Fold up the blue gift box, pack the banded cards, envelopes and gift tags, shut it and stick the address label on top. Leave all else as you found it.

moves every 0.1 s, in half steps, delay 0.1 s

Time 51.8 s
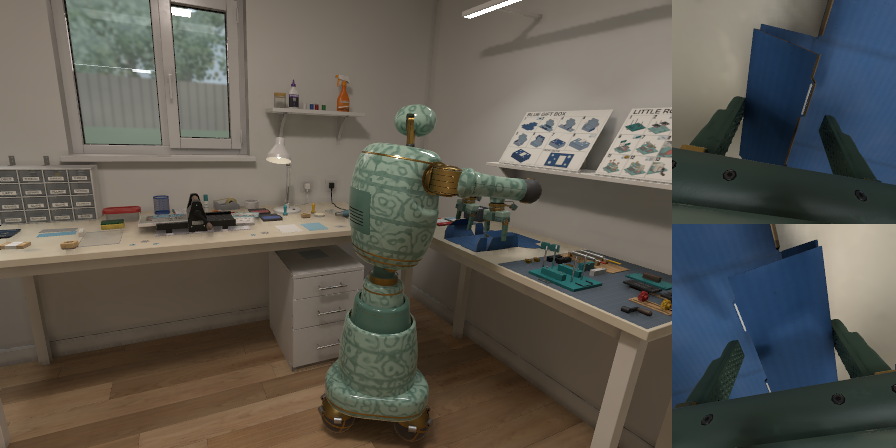C514 R682608640503600491538490408085e674543573 L663608686496600509537510408075e608543725

R514492461 L482492538
R509494469 L487494531
R503498488
hold
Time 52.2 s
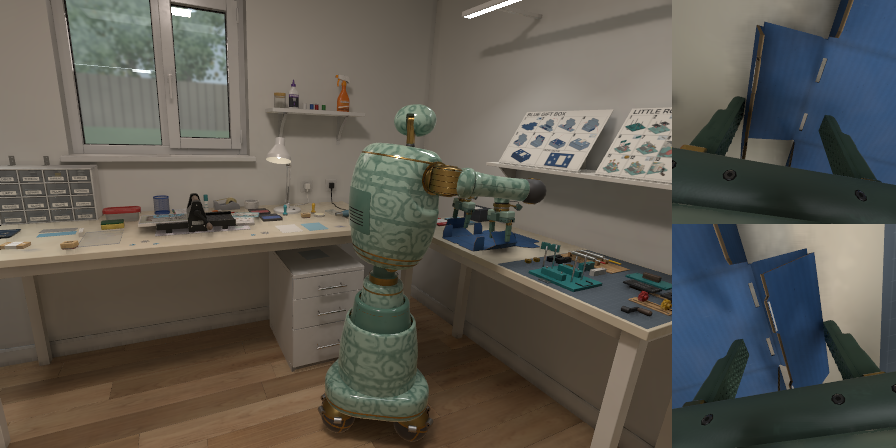C514 R684607634504600492538491408075e674542567 L660607692497600508537508408075e604543730

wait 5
L500500500
hold
hold
hold
R500486496 L503472492
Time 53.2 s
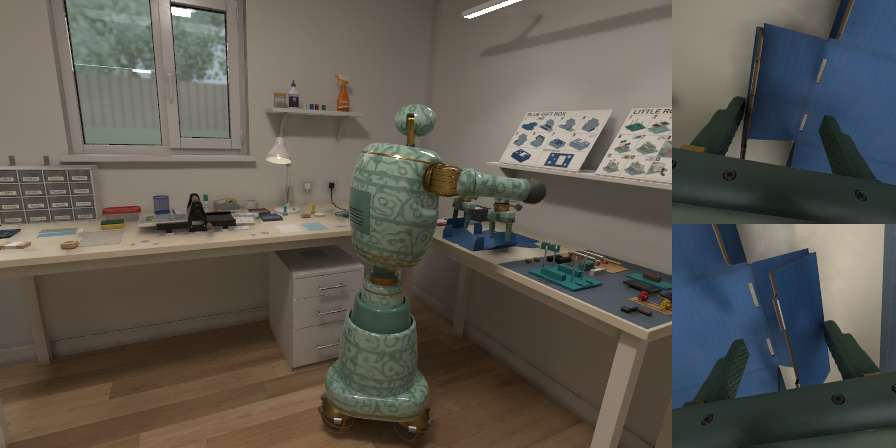C514 R684607634503600492538491408075e674542567 L661607692496600508537509408075e604543730

R503472492 L506444484500502498497
R503460488 L511434471499520494500
R501454486502500500497 L514446461495540491500
R491456487502500496500 L516470459491552489500
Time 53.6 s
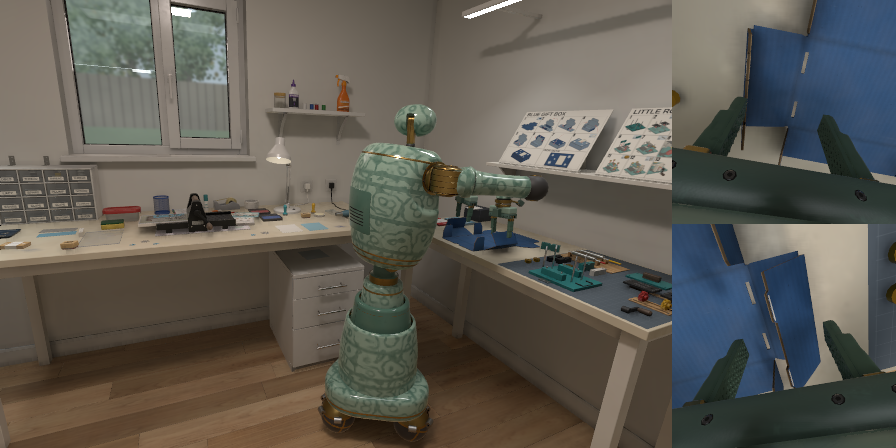C514 R685601632504600492537491408075e674539566 L662597687500600507528507404072e605538729

R479464488505500492497 L516492459489558487497
R465480490507500491500 L514506461489560487500
R455494491509500489497 L514510461489560487497
R452504493509500489500 L514512461489560487500e496550496
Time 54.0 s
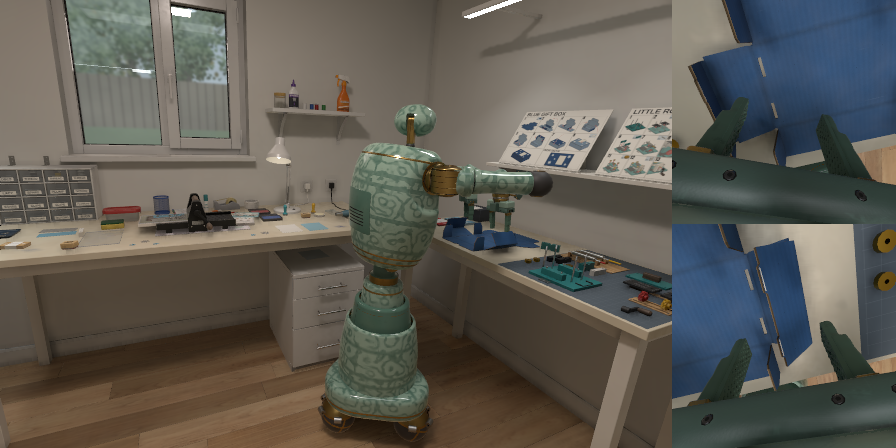C514 R679595630509599497537493407066e674534560 L666595679510599497486499401066e606542728

R452508493509500487497 L514514461491560485497
R452508495509500487500 L514516459491560485500
R452508495509498487497 L514520457489560485497
R452508495509498489500 L514530455489560487500
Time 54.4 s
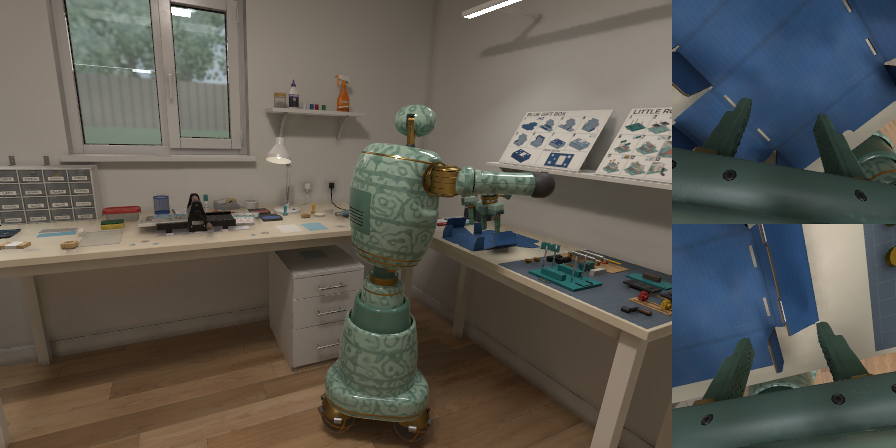C514 R669597629519598504537496407060e674534557 L669598670516597484444496417060e605552726

R452508495509500489497 L515540451489560487500
R452508495509500489500 L515552447489560485500
R452512495507500487497 L515562447491556485500
R460522498507500489500 L512562463493540489500
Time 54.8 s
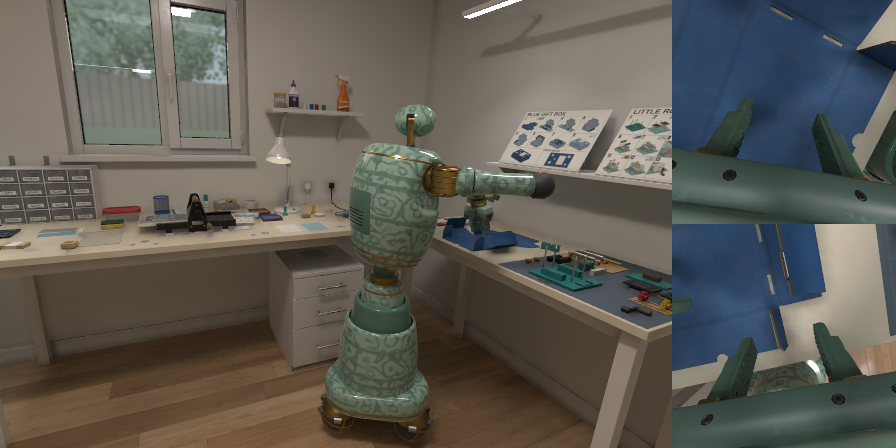C514 R659599627528595510537499407054e674535557 L673608660515594470414498450060e606563721

R474534499507498491497e499536512 L506556480497522494500
R492544501 L501540494
R506546505502500498497 L498522498
R512538505500500498500 L498514500
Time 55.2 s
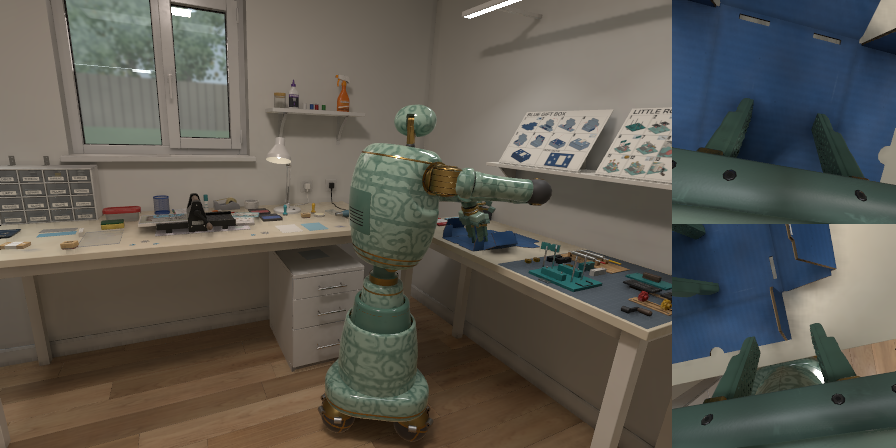C514 R655607627534593514537500407048e674541559 L674618656514593465407500463060e606571715

R510528503500500500497 L498518500
R506514501500500500500
R504504500500500500497
hold
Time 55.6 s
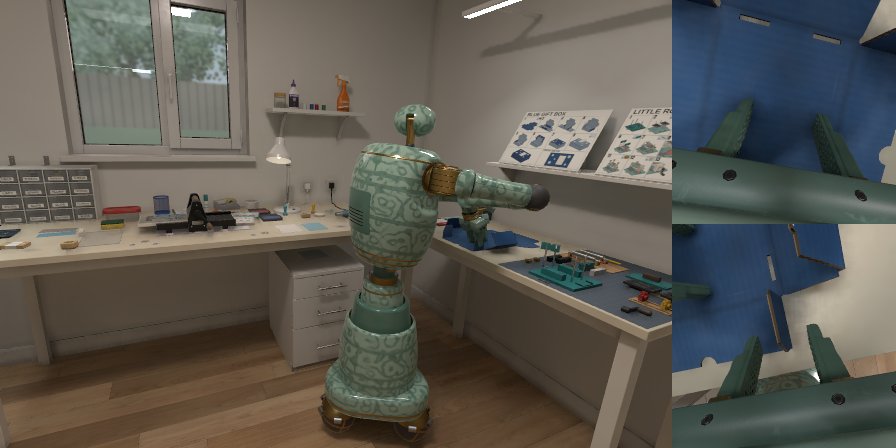C514 R657612628534593514537500407042e673546559 L674618656515592465407501463060e605571715

R500498500500500500497 L498518500
hold
R502500500500500500497
R502500500
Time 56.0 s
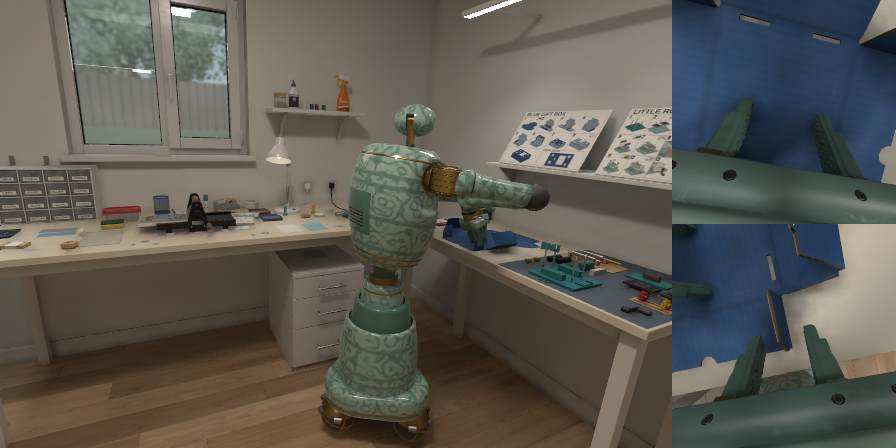C514 R657611628534593514537500407036e673546559 L674618656515592465407501463060e605571715

R502500500500500500497
hold
R500500500500500500497
hold
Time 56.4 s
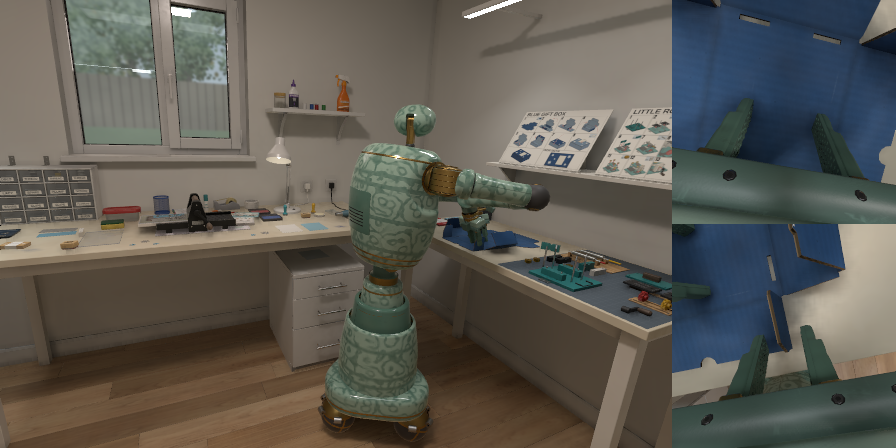C514 R657611628534593514537500407030e673546559 L674618656515592465407501463060e605571715

R500498500500500500497
R502498500
R502500500500500500497
hold
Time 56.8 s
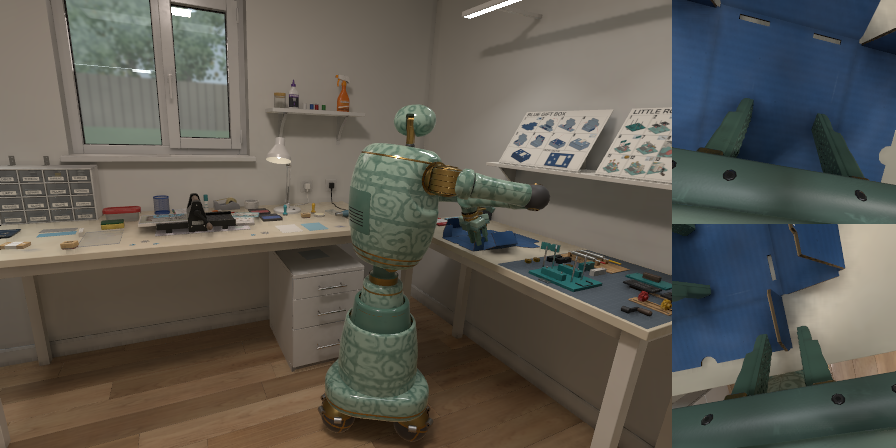C514 R657611628534593514537500407024e673546559 L674618656515592465407501463060e605571715

R502500500500500500497
hold
R502500500500500500497
hold
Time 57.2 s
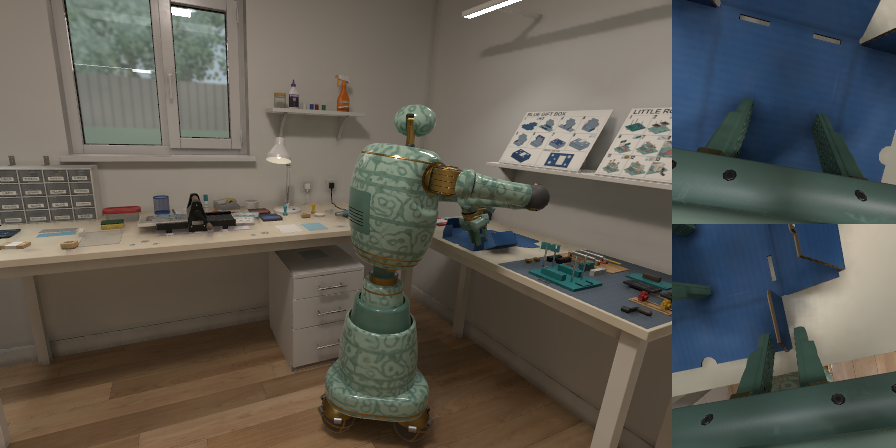C514 R657611628534593514537500407018e673546559 L674618656515592465407501463060e605571715

R500500500500500500497
hold
R500500500500500500497
hold
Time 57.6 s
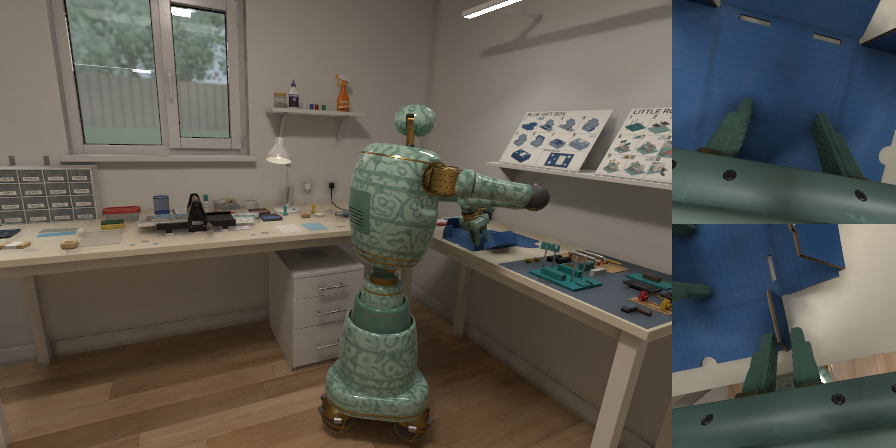C514 R657611628534593514537500407012e673546559 L674618656515592465407501463060e605571715

R502500500500500500497
hold
R502500500500500502497
hold
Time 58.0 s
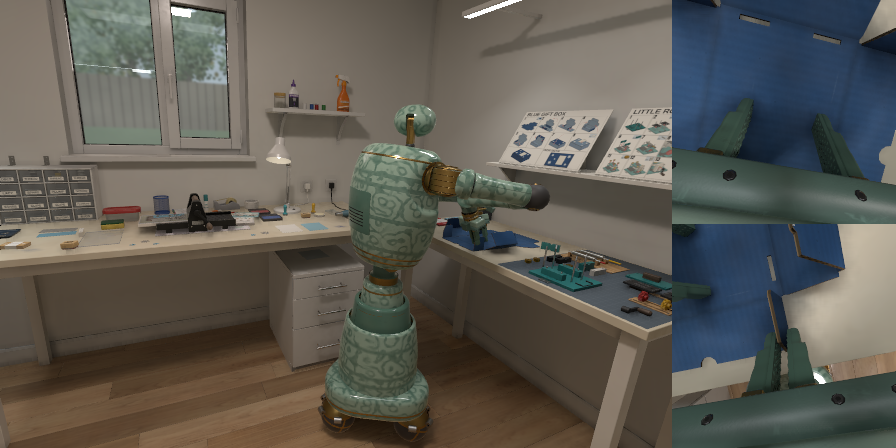C514 R657611628535593514537500407003e673546559 L674618656515592465407501463060e605571715

hold
R504496504500500502500
R507490507499500506500
R517484510499500510500
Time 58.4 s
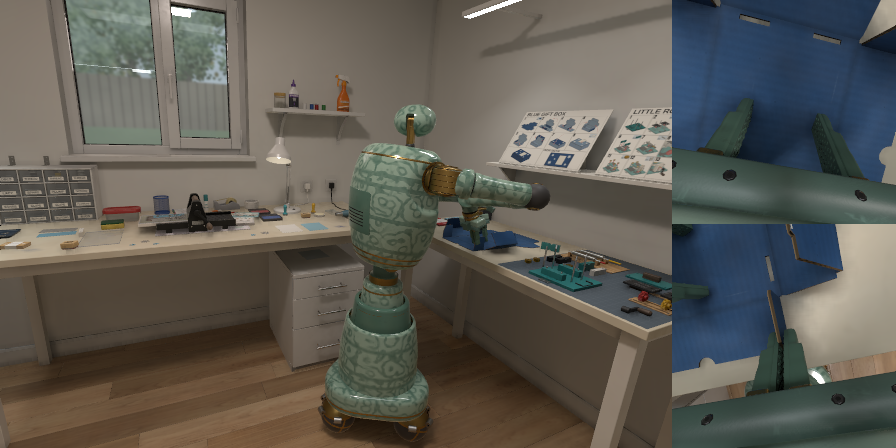C514 R657611628534593513537499407003e673546559 L674618656515593465407501463060e605571715

R523482512497500514500
R535480515494502516500
R542482520494502518500
R550488523494500520500
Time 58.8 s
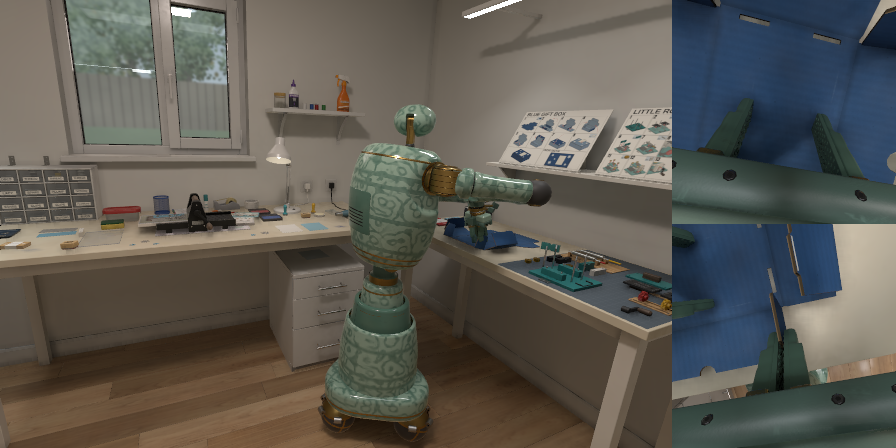C514 R662607630522597508537499407003e674542559 L674618656515593465407501463060e605571715

R554496523494500522500
R554508521496502520500
R550516519496502516500
R543524516495502514500
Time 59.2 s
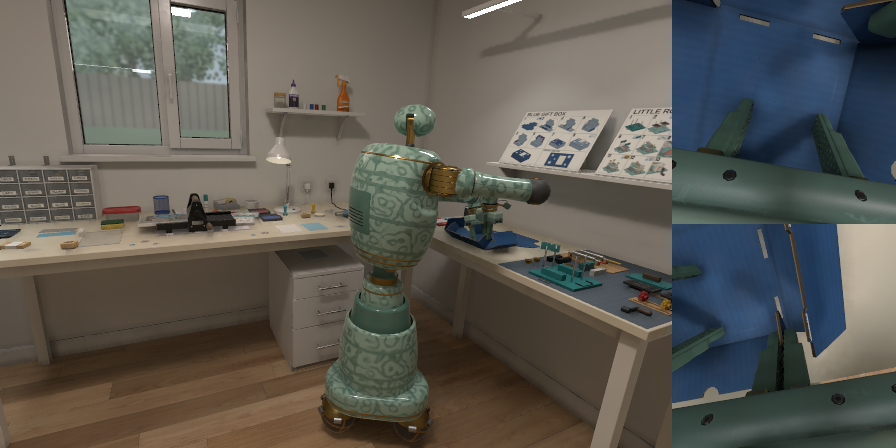C514 R672607634507600503537500407003e674541561 L674618656515592465407501463060e605571715

R537528514495500512500
R529528511497500510500
R522526506497502508500
R512518503498502504500
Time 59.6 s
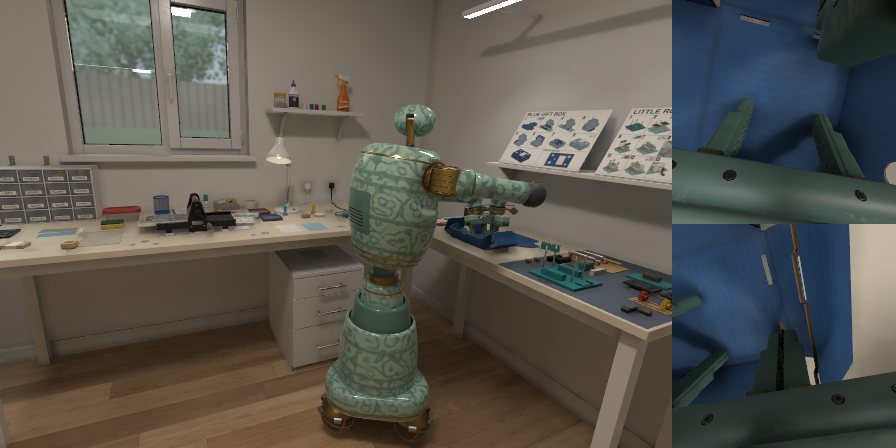C514 R678611637497600500538501407003e674545565 L674618656515592465407501463060e605571715

R506512503498502500529
hold
hold
hold
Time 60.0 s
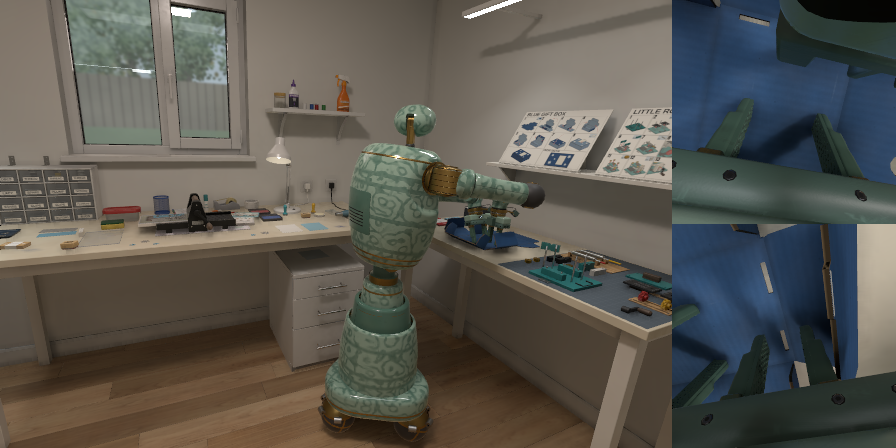C514 R679613637496600499537500407032e674546567 L674618656515592465407501463060e605571715

R502494500
R508472503
R518450506
R537436514500500498500
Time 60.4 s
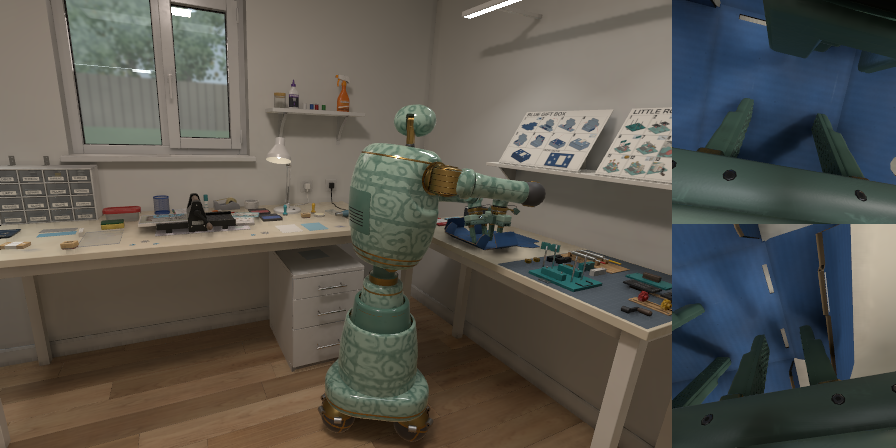C514 R680609637496600499537500407032e674545567 L674618656515592465407501463060e605571715

R558436522503500494500
R581460532505500490500
R595494537505500486500
R591530535503500488500
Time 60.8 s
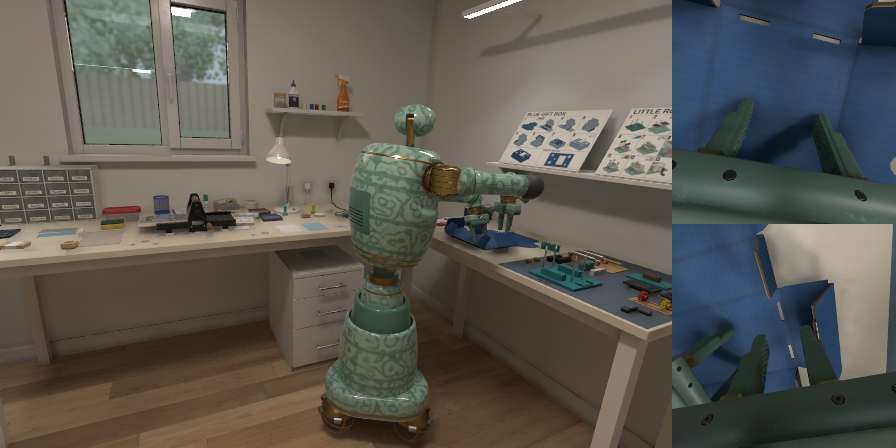C514 R694599643501600501537501407032e674538571 L674618656515592465407501463060e605571715

R577554530503500490500
R554562519
R533554511500498496497
R516532506
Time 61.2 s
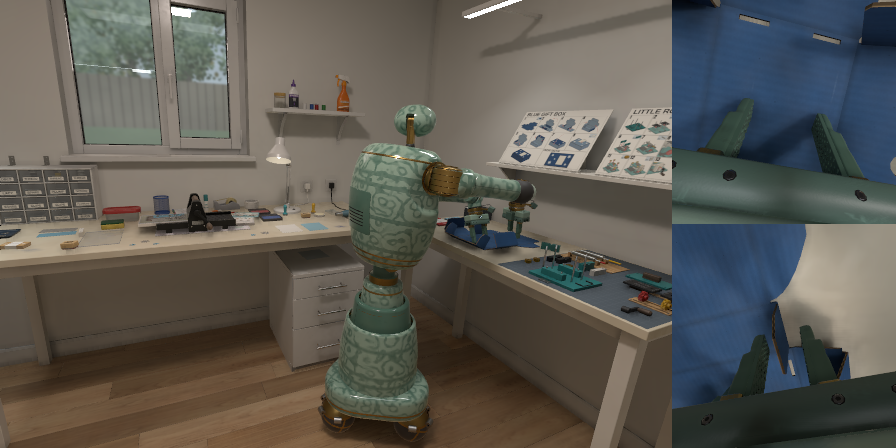C514 R708609649506600503537500407032e672545582 L674618656515592465407501463060e605571715

hold
hold
hold
hold
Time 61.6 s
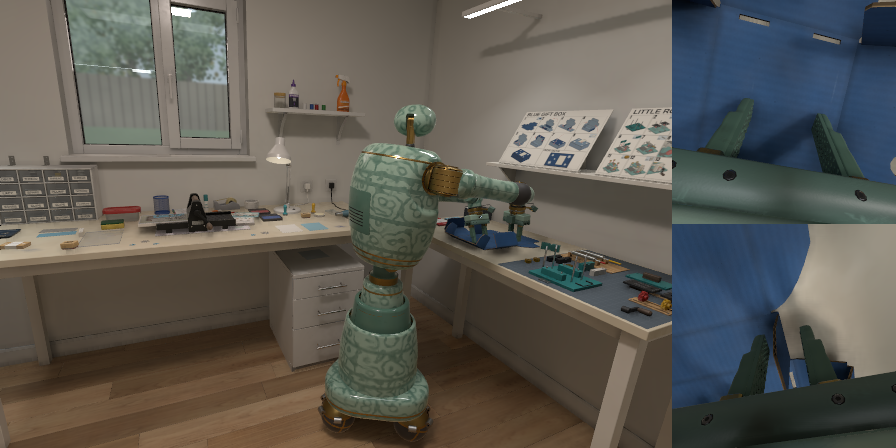C514 R709611649507600503537500407030e671547584 L674618656515592465407501463060e605571715

R500502500500500500497
hold
R502500500500500500497
R502500500
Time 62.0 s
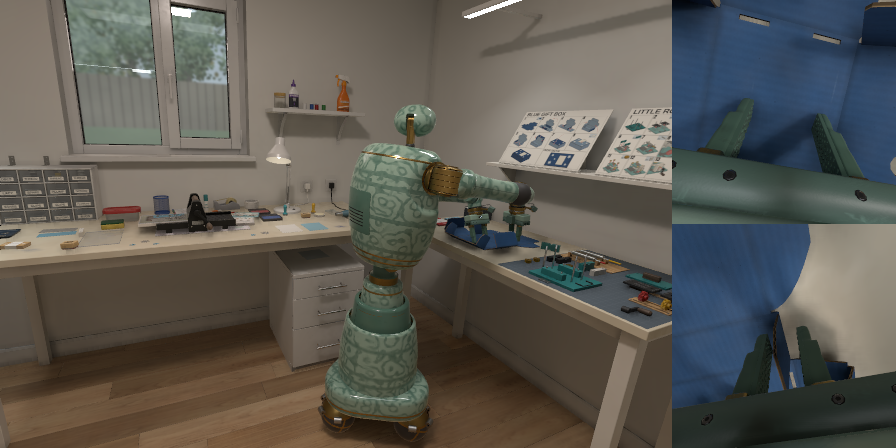C514 R709612649507600503537500407023e671548584 L674618656515592465407501463060e605571715

R500500500500500500497
hold
R502500498500500500497
hold
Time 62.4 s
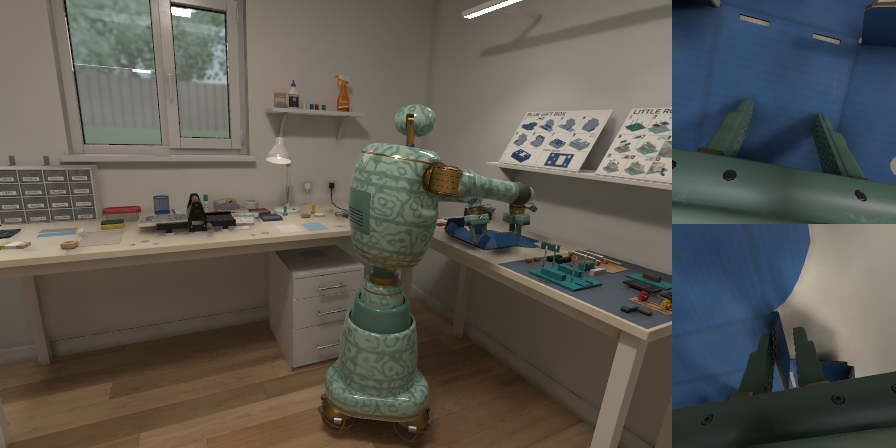C514 R709611649507600503537500407017e671548584 L674618656515592465407501463060e605571715

R502500500500500500497
hold
R500502500500500500497
hold
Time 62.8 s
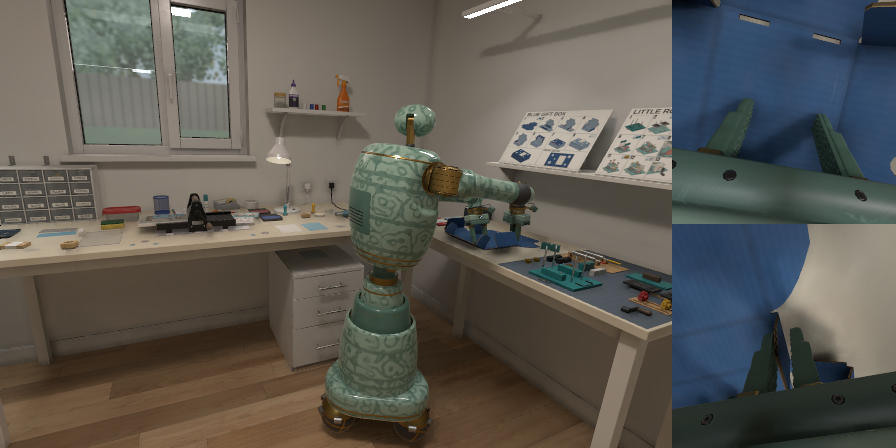C514 R709611649507600503537500407011e671548584 L674618656515592465407501463060e605571715

R500502500500500500497
hold
R502500500500500502497
hold
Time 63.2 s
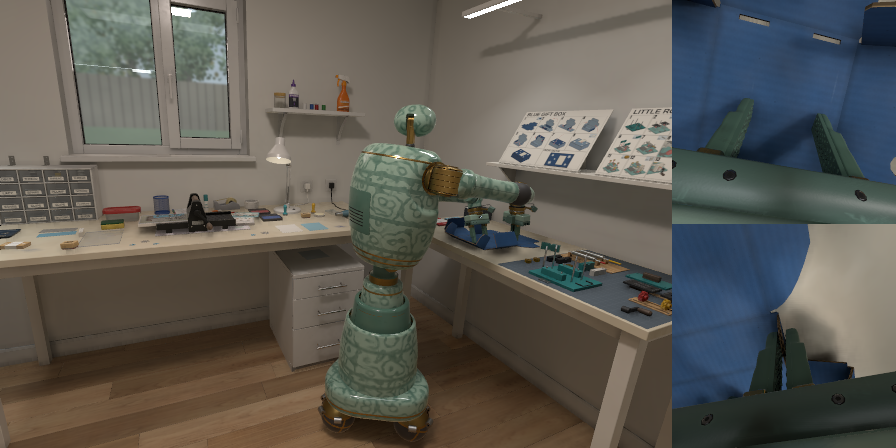C514 R709612649507600503538500407002e671548584 L674618656515592465407501463060e605571715

R502498498500500500500
R498494498500500498500
R494490495500500496500
R489484493502500496508
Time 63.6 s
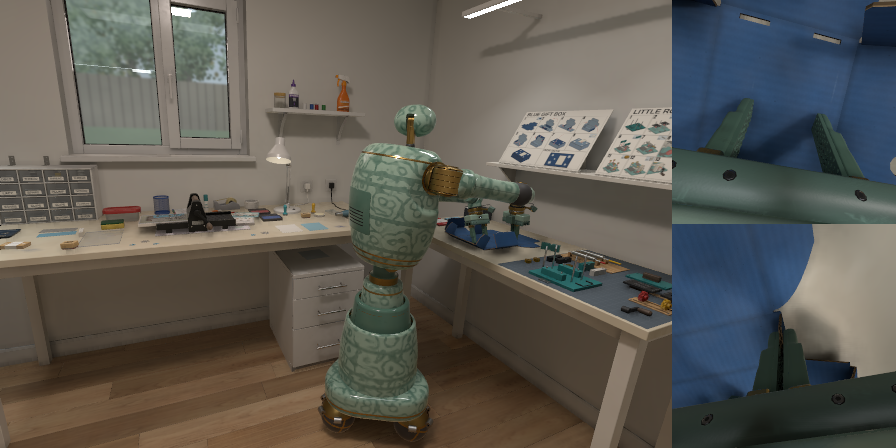C514 R709611649509600504537500407002e671548584 L674618656515592465407501463060e605571715

R481478492502500496500
R475476489503500494500
R467478489503500492500
R461482486503498490500
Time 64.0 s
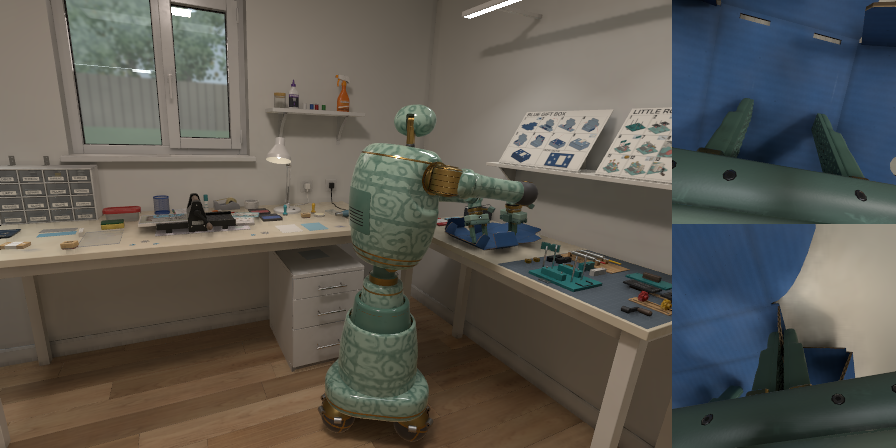C514 R705608647514599506536500407003e673546577 L674618655515592465407501464060e605571715

R455488484503498490500
R449496483505498492500
R449506483503498494500
R451516485502498496500
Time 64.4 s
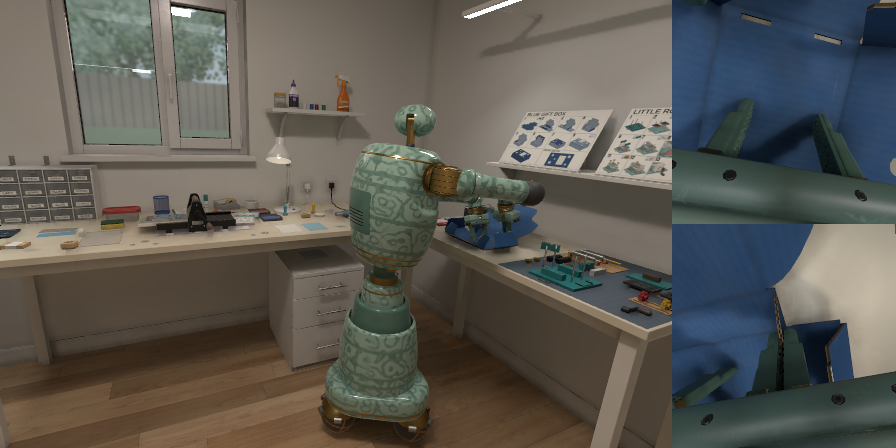C514 R696606643524597510536500407003e674544568 L674618655514592464407500464060e605571715

R455524488502498498500
R461530490500498498500
R469530493500498498500
R476528496
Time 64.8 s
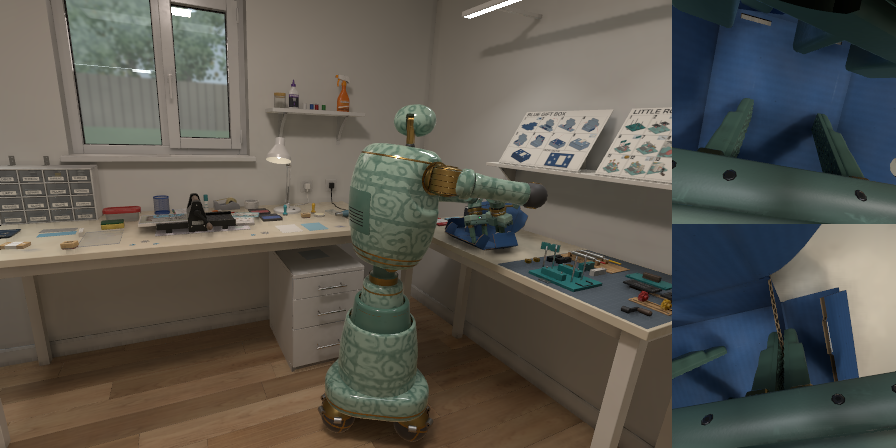C514 R689610641529595511536500407003e674545564 L674618655514592465407500464060e605571715

R482524496500496502500
R488518499
hold
hold
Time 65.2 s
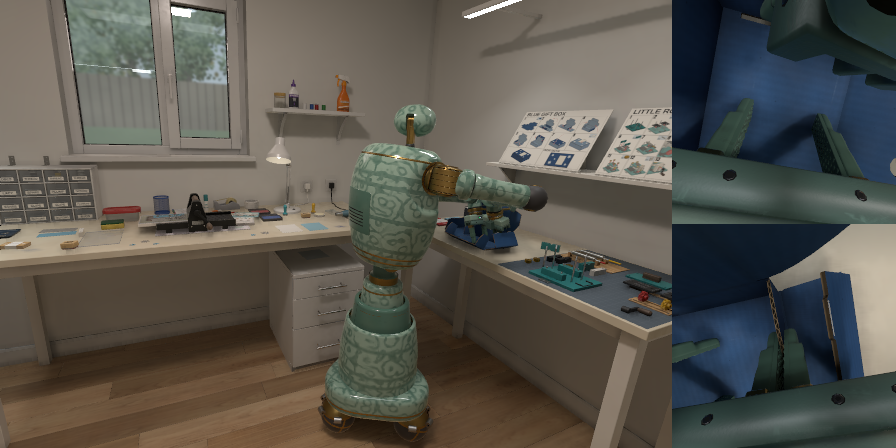C514 R687613640530595512537501407003e673547562 L674618655514592465407500464060e605571715

hold
R496510502498498502505 L500496504
R496514502 L499470506504498502503
R498514500 L493442513512498505500
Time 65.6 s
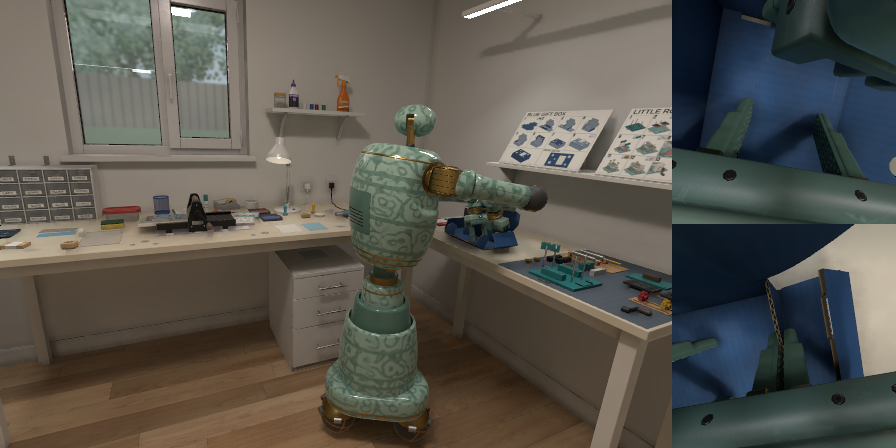C514 R686613640530595512537500407003e673548562 L674617656514593465407500463062e606571715

L482428524519498508503
L475434534527500513500
R500514500498500504500 L472444537529500515506
L468450541531500515500
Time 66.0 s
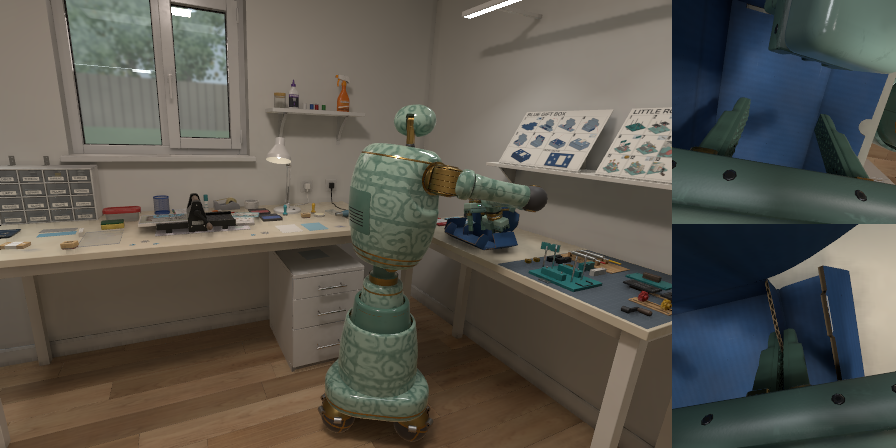C514 R686613640530595513537501407002e673548562 L670603661508598480407500463072e609559718

L463454549531500515516
L452466558523500510500
L441486565513500507515
R500512500 L441514565
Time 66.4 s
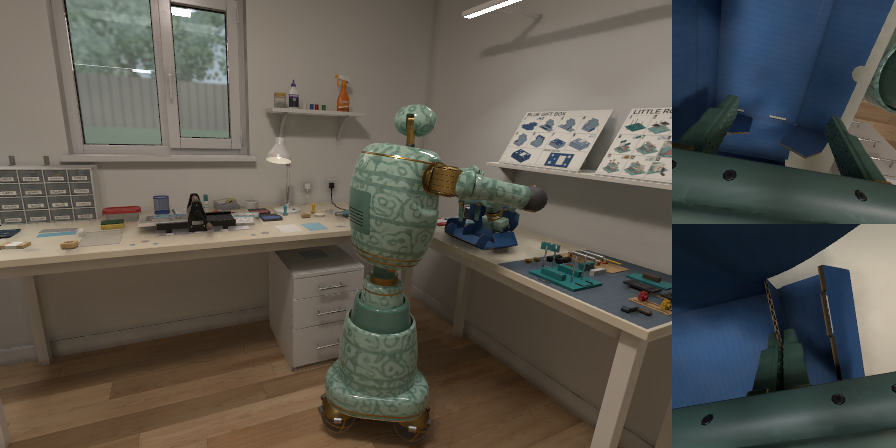C514 R686613640530595513537501407002e673548562 L662596670501600497407499463088e610546722

L452538556502500502504
L473548533
L495544514
L517520508e503520490
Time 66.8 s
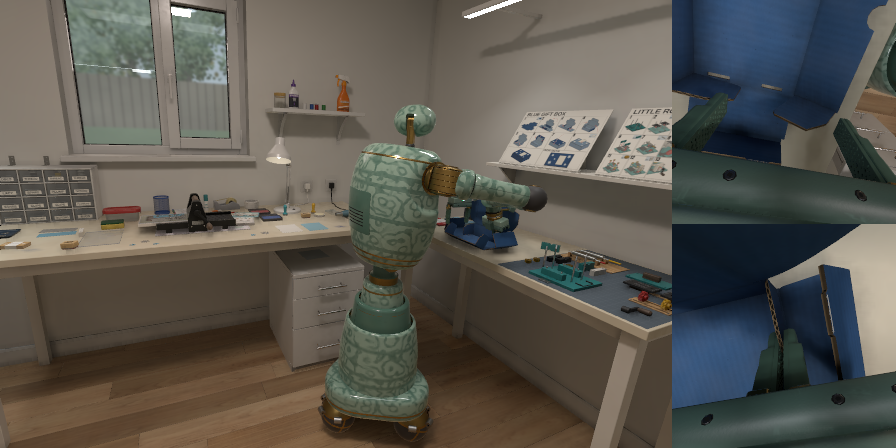C514 R686613640530595512537501407002e673548562 L652603681499600499407499463107e601549732

L531496513
L539490516
L541496516
L533504513
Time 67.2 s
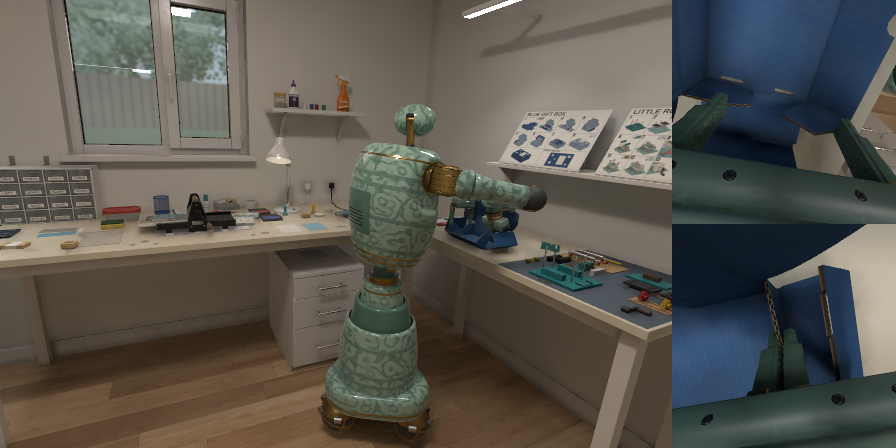C514 R686613640530595512537501407002e673548562 L658603683498600499407498463107e602551730

L521512510
L511516507
L508520505502500498495
L508524505
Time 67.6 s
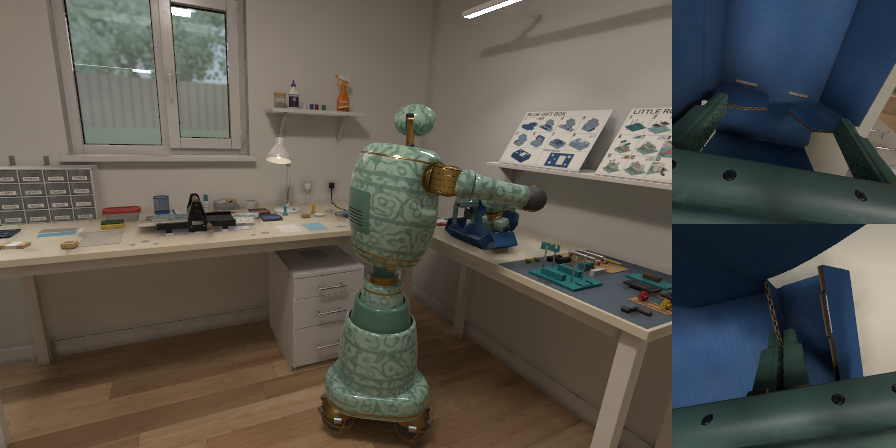C514 R686614640530595513537501407002e673548562 L662602685497600498407497463107e604551727

L510526505
L507528507503500494495
L507530507
L505530507503500492495
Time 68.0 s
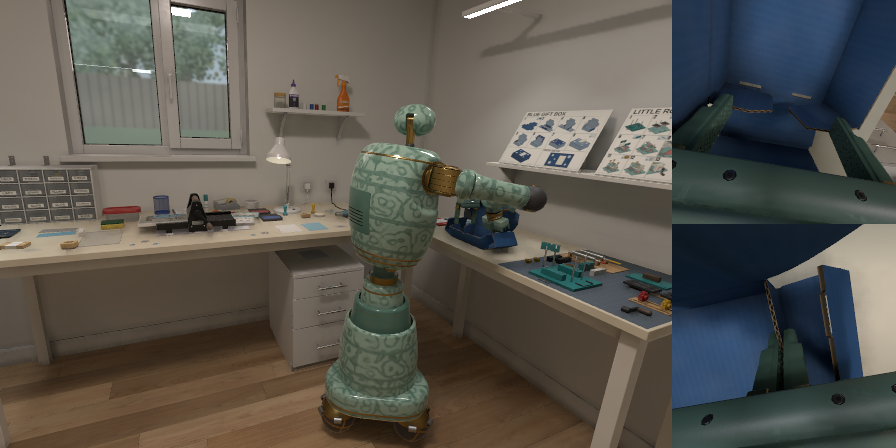C514 R686614640530595513537501407002e673548562 L664603685496600498407495463097e606551726

L504528504
L502528504503500492495
hold
L498526502503500494495
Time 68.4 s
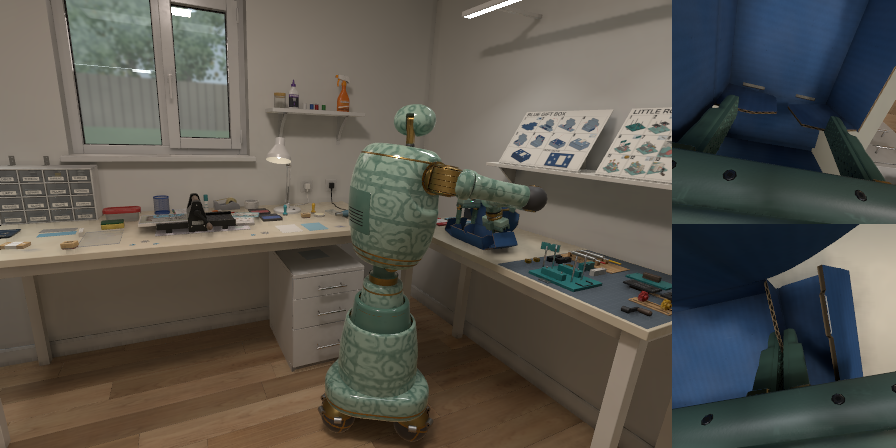C514 R686614640530595513537501407002e673548562 L665603685496600498407495463087e606551726

L498526502
L498524502503500494495
hold
L498524502503500494497
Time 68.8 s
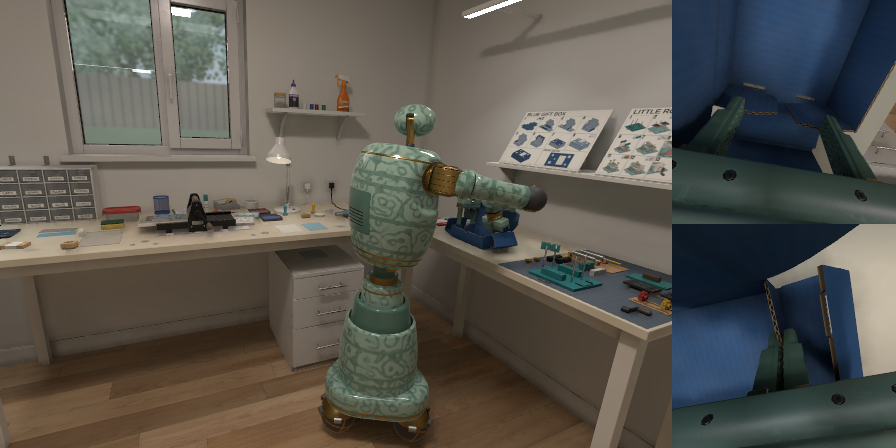C514 R686614640530595513537501407002e673548562 L665604685496600498407496463076e606551726

L500524502503500492500
L504524502506500484495
L506524505508500479500
L508522505511500475495
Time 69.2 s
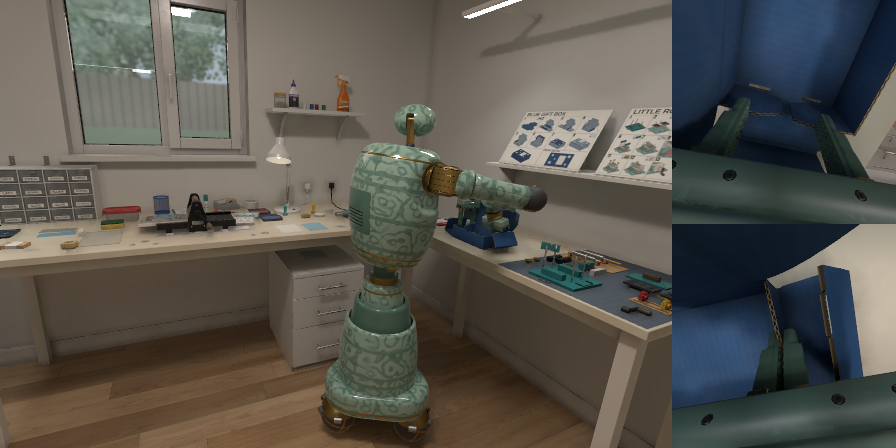C514 R686614640530595513537501407002e673548562 L666604686502600501407502462066e605552726

L506522505508502477500
L504520502505502486496
L504522504503500494500
hold
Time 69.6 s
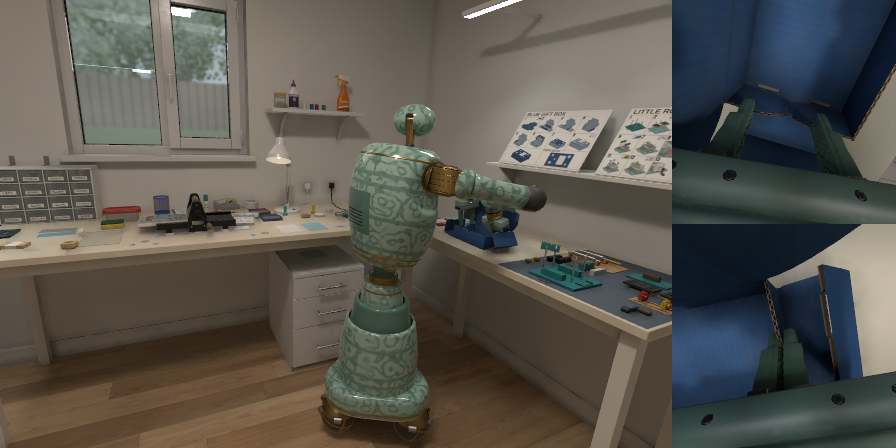C514 R686614640530595513537501407002e673548562 L667604686512599505408513463058e603554728

hold
hold
R500498500498500504524 L504520504500500496508
R498482500 L506518505
R496458500
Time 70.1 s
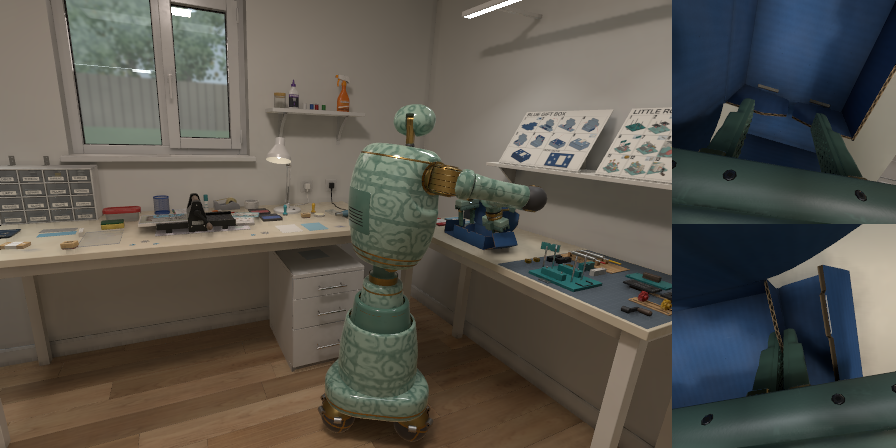C514 R686613640529595512537501407007e673548562 L667604686511599505408512463058e603554728

R492440497500500502503
R489420491502500504500
R492408481505498511520
R504422462513496527500
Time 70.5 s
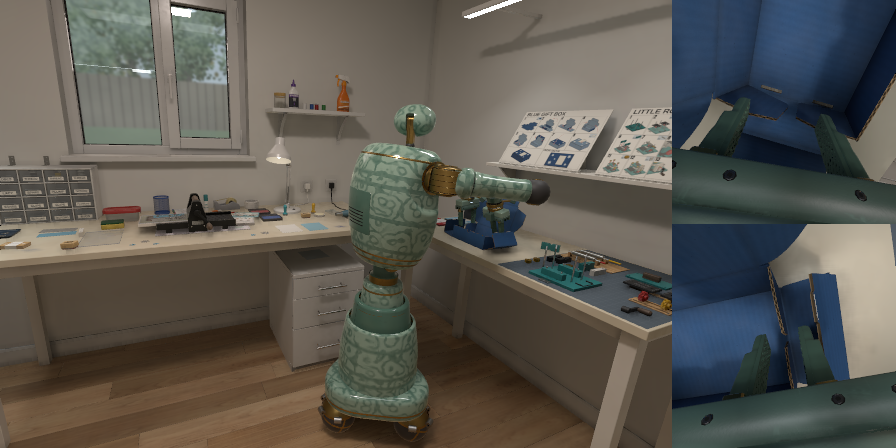C514 R684601639528595513537502407029e674540560 L667604687512599504408513463066e603554728

R517446445524494545522
R526470436531492549500
R528492438538492546523
R529528453545490531500
